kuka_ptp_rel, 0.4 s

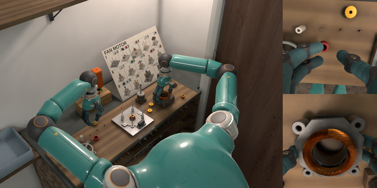R joints 100 79 -64 95 95 -92 -60, 544 -311 47, 0 -1 -100, -18 98 0, 85, tips 0 -52 145, 12 51 147, -12 51 147. L joints 127 56 -82 93 -75 92 -15, 532 111 112, -1 3 -100, 19 -98 -3, 19, tips 0 19 145, 12 -18 147, -12 -17 146. Torso joints 369. Base. Camera -371 440 1046, 64 -42 -64, -56 -83 -1

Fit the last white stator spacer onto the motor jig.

R: PTP_REL {A1 -0.06, A2 -0.01, A3 -0.02, A4 -0.02, A5 -0.01, A6 0.05, A7 -0.03}
R: GRIP(70.1)
L: PTP_REL {A1 -3.81, A2 6.95, A3 -1.87, A4 2.70, A5 -2.63, A6 -2.16, A7 -5.42}
L: GRIP(19.2)
